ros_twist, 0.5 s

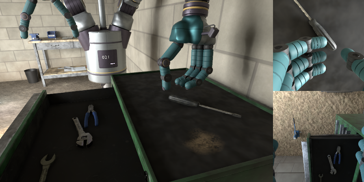R 534 -298 337, 0 0 -100, 0 100 0, 202, tips 0 -119 232, 37 116 235, 0 116 235, -37 116 235. L 959 209 168, 15 -14 -98, -2 -99 13, 37, tips 0 72 232, 37 6 220, 0 7 220, -37 7 220. Camera 1471 -111 395, -89 23 -40, 26 97 -1

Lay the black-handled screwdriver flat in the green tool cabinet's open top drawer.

right_twist: {linear: {x: 0.000, y: 0.001, z: 0.000}, angular: {x: 0.00, y: 0.00, z: 0.00}}
right_gripper: {position: 0.202}
right_thumb: {thumb_x: 0.000, thumb_y: 0.000, thumb_z: 0.000}
right_index: {index_x: 0.000, index_y: 0.000, index_z: 0.000}
right_middle: {middle_x: 0.000, middle_y: 0.000, middle_z: 0.000}
right_ring: {ring_x: 0.000, ring_y: 0.000, ring_z: 0.000}
left_twist: {linear: {x: 0.020, y: 0.059, z: -0.014}, angular: {x: -0.36, y: 0.16, z: 1.16}}
left_gripper: {position: 0.038}
left_thumb: {thumb_x: 0.000, thumb_y: 0.000, thumb_z: 0.000}
left_index: {index_x: 0.000, index_y: 0.000, index_z: 0.000}
left_middle: {middle_x: 0.000, middle_y: 0.000, middle_z: 0.000}
left_ring: {ring_x: 0.000, ring_y: 0.000, ring_z: 0.000}
